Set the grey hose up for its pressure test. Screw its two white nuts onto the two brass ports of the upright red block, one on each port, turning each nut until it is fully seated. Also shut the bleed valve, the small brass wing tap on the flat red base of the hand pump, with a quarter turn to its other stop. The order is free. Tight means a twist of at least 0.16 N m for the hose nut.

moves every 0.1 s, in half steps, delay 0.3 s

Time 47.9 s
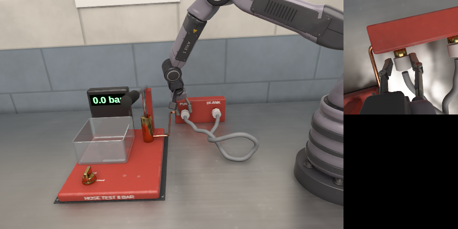C525 R504597468518590539598481499034

R508484501
R508484501500502498490
R510486502500502498500
R510492502500502498488
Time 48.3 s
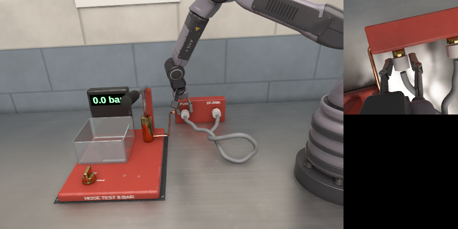C525 R504596468515591539599483500032

R504500501
R498504502501500496503
R494510501
R492516501500500498515
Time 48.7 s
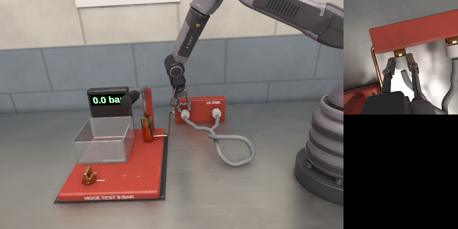C525 R504593468514591539599485500021

R496520501
R500522500
R502526498498500500494
R502532498498500502500
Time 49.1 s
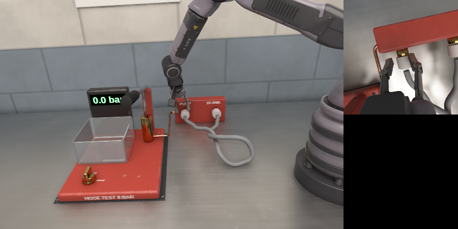C525 R502594468516590540599483500035

hold
hold
R494516499
hold
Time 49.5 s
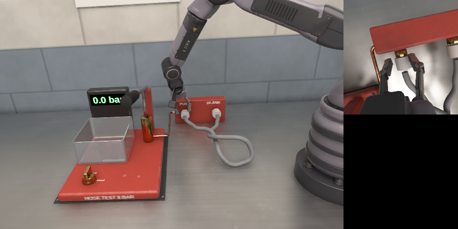C525 R503596468518590539598481499035

hold
R492506501499500504507
hold
hold
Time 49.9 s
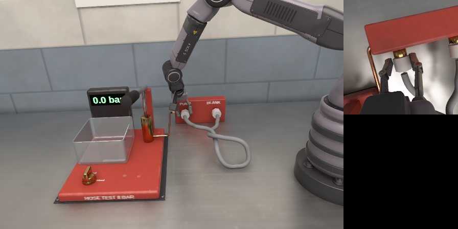C525 R504598468518590539598481499034

R502498500
R510490500
R510486500
R508482501500500500506
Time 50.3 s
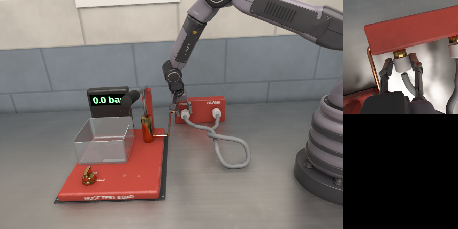C525 R504598468518590539598481499034

R508480501
R510482502500502498490
R510484500
R510490502501502496487
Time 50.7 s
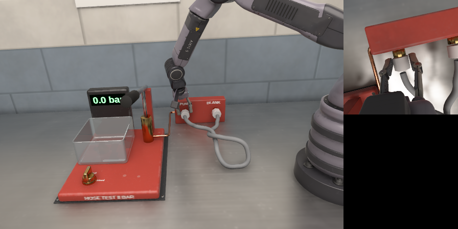C525 R504596468515591539599484501032

R506496501
R500502500
R496508501
R494516501500500498515
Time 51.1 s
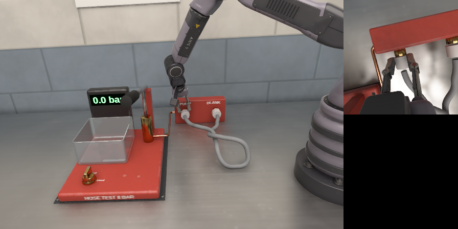C525 R504594468514591539599484500024

R496524501
R502530500500500500509
R506534499
R506534499
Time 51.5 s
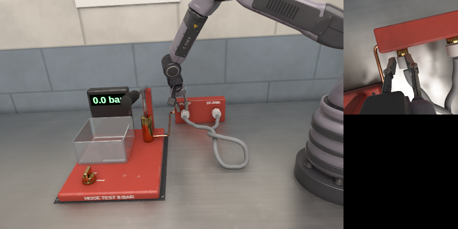C525 R502593468516590540599483500024

R503534496
R498500500500500500500
hold
R500506500500500502506
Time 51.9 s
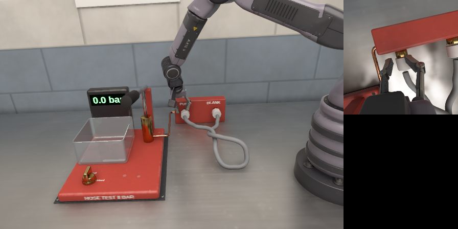C525 R503594469518590540598481499033

hold
hold
hold
hold
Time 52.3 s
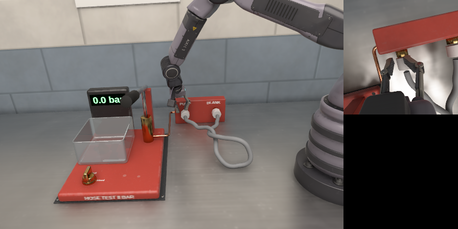C525 R502594469518590540598481499033

R500500500
R504504499500500502490
R514512498497498504500
R521514497
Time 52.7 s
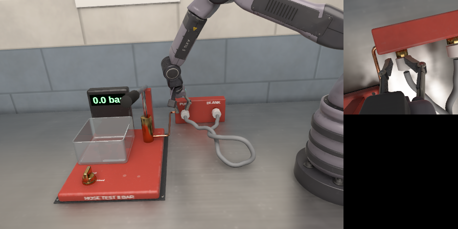C525 R503594469518590540598481499035

R515508496
R513502496
R513498496
R515496496498502498490
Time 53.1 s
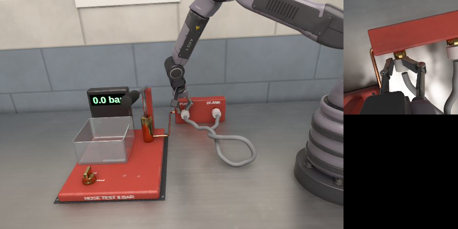C525 R504595469514591540599484500030

R512496498
R508500499499500496484
R502506500
R498510500
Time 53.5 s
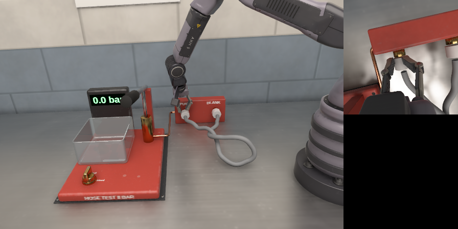C525 R504593468513591539599486500025

R494518501501502496506
R492522501500500498514
R496528501
R500530500
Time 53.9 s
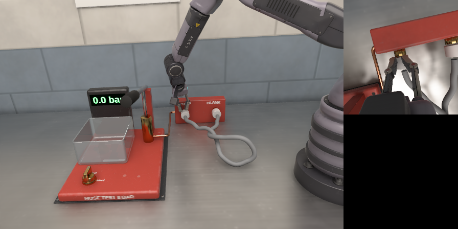C525 R504593468515591539599484500016

R501530496498500502491
R503530494
hold
hold
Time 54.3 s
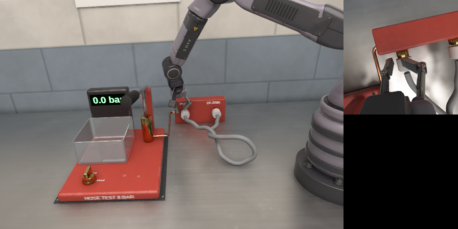C525 R502595469515590540599483500029

hold
hold
R504504499500500500507
hold
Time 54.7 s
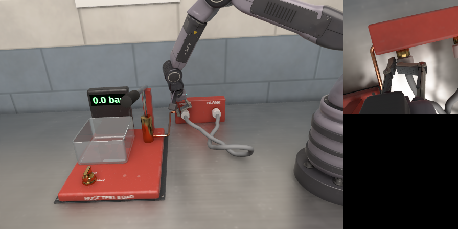C525 R502598469515591539599484500020

R502502498
hold
hold
hold
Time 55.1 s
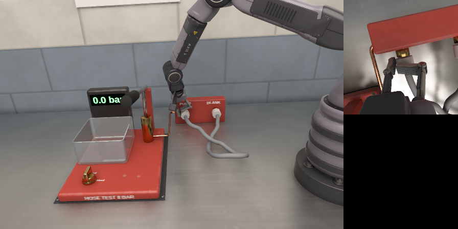C525 R503598468515591539599484500020

hold
hold
R506486499500500500511
R508470499
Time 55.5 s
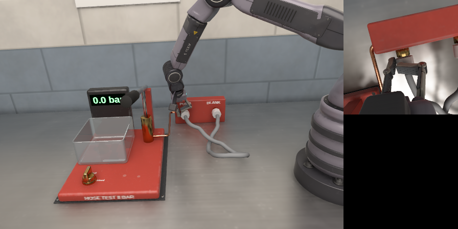C525 R503598468515591539599484500020

R506458501
R498462502
R496476501
hold
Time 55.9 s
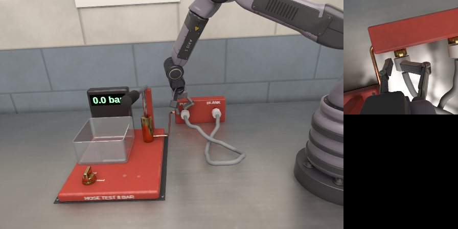C525 R504594468515591539599484500038

hold
hold
hold
R500512498500502498496
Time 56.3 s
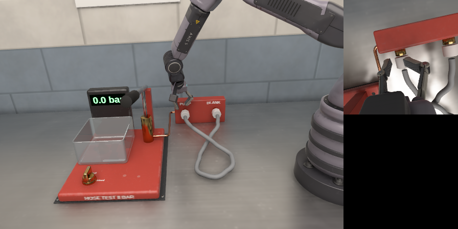C525 R503590468515591539599484500039

R502524498
R502528498
R504528499500500498491
R506522499
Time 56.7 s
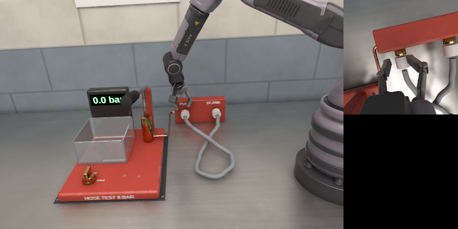C525 R503591468516591539599483500040

R506518499500500500489
R506510501
R508506501
R510500502
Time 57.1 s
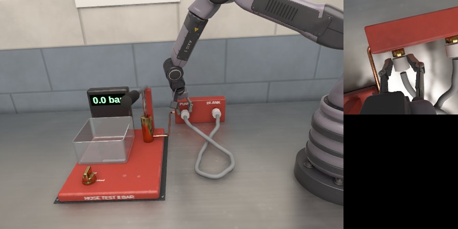C525 R504596468517590539598482499034

R510494502
R510490502
R510488502500500498492
R510490502
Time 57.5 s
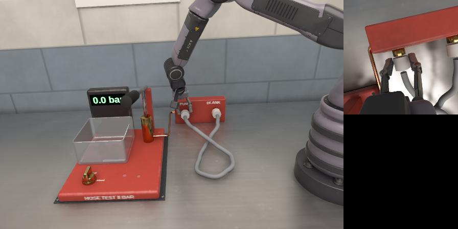C525 R504596468516591539599483500032

R506494501500502498485
R502502500
R496508501499500496505
R494512501
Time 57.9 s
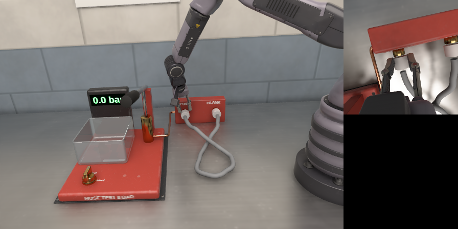C525 R504593468515591539599484500024

R492516501500500498515
R494518499
R498520500
R500524500500500502495
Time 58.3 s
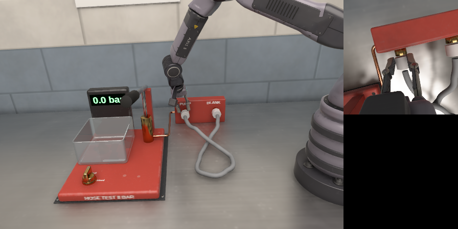C525 R503594468517591539598482500028

R502524500
R506510499
R510496500
R510488500
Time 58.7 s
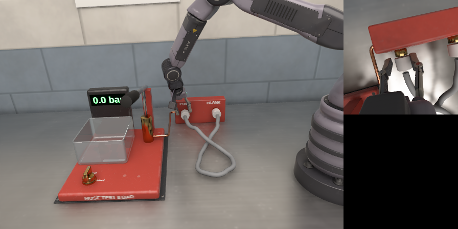C525 R504597468518590539598481499034

R508482499
R510482502
R510484502498502498492
R510488502
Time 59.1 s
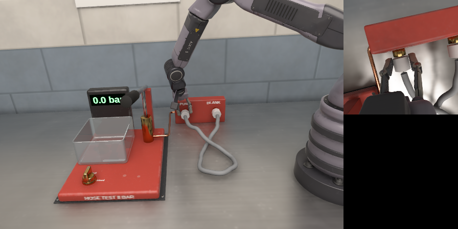C525 R504596468515591540599483500032

R508492501501500496484
R502500500
R498506500501502496505
R496512501
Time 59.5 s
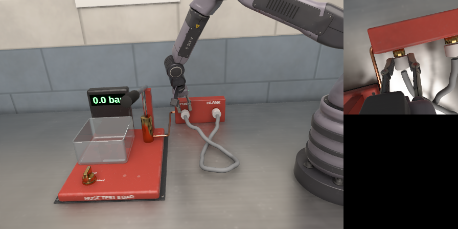C525 R504594468515591539599484500025

R492516501498500498513
R496518501
R500522500500500500500
R502526498500500502495
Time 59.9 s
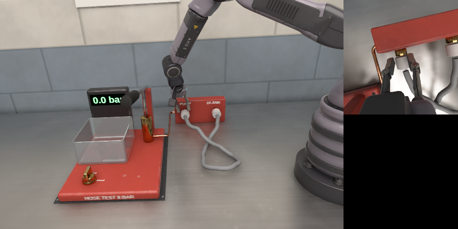C525 R503594468517590539598482499029

R504528499
R510516500
R512500500
R510488502
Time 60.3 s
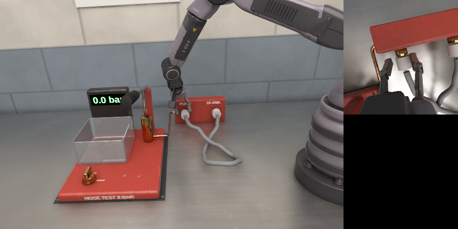C525 R503596468518590539598481499034

R510484502
R508484501
R510484502500502498491
R510486500
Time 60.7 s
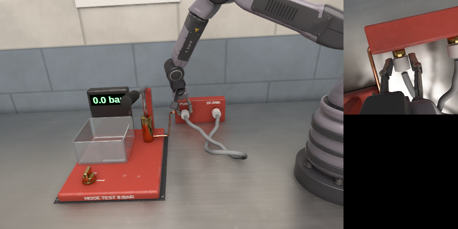C525 R504596468516591539599483500033

R508492501500500498484
R502500500
R498506500499502496505
R494512501
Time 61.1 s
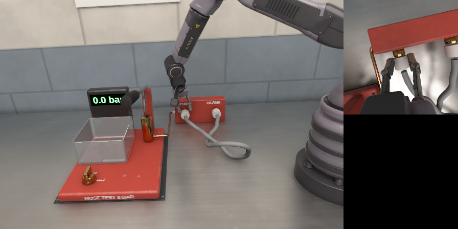C525 R504593468515591539599484500024

R492516501500500498516
R494520499
R498522500
R502524500500500500495
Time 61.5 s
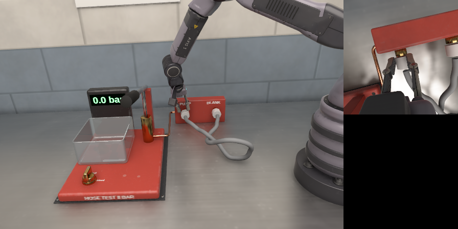C525 R503593468516591539598482499022

R504526499
R508514499
R512498500
R510488500499500504500
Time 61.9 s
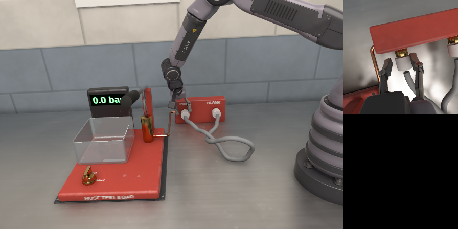C525 R503596468518590540598480499035

R508482499
R508482499
R510484502498502498492
R510488502
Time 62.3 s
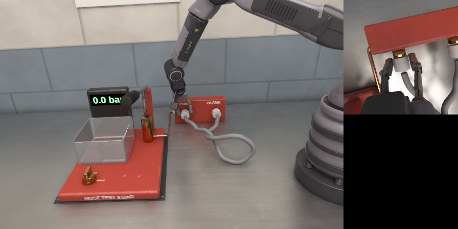C525 R504596468516591539599483500032

R508490501500500498485
R504498501
R498506502501502496503
R496512501
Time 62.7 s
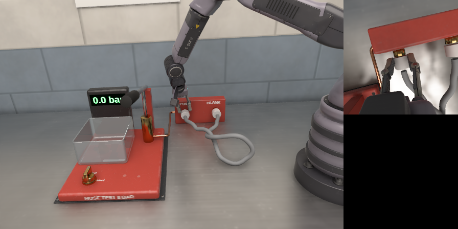C525 R504594468515591539599484500025

R492516501500500498515
R494520499
R498522500
R502526498498500500496
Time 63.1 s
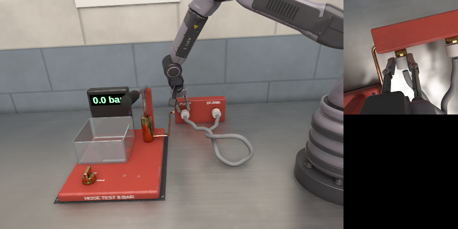C525 R503594468517590539598482499027

R502528498
R498524500
hold
hold
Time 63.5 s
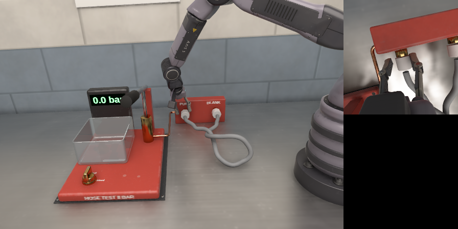C525 R503596468519590539598480499034

hold
R490506498499498506506
hold
hold
hold
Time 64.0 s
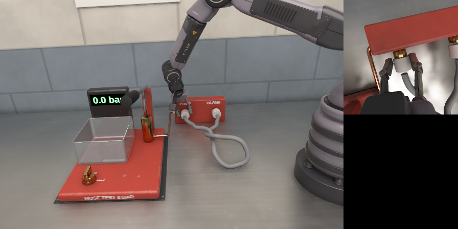C525 R504598468519590539598480499034

R500498498
R510490500
R510486500
R508482499
